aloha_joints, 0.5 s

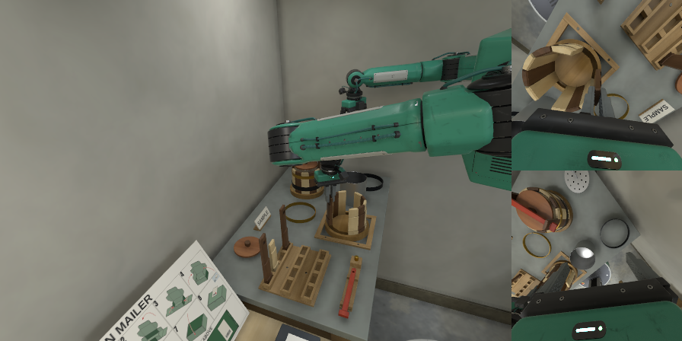R joints 78 49 -81 85 -99 89 -132, 662 -349 341, 0 -1 -100, -22 -97 1, 110. L joints 76 15 -109 87 -103 67 -140, 551 8 160, 0 0 -100, 61 79 0, 10. Torso joints 919. Base. Camera 26 809 770, 69 -58 -44, -68 -72 -11
[1.330, 0.262, -1.905, 1.516, -1.806, 1.172, -2.451, 0.09, 1.354, 0.859, -1.411, 1.479, -1.723, 1.554, -2.306, 1.00, 0.919, 0.000, 0.000, 0.000]

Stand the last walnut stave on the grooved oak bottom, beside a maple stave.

[1.317, 0.243, -1.912, 1.489, -1.810, 1.163, -2.493, 0.00, 1.354, 0.859, -1.411, 1.479, -1.722, 1.554, -2.306, 1.00, 0.919, 0.000, 0.000, -0.001]
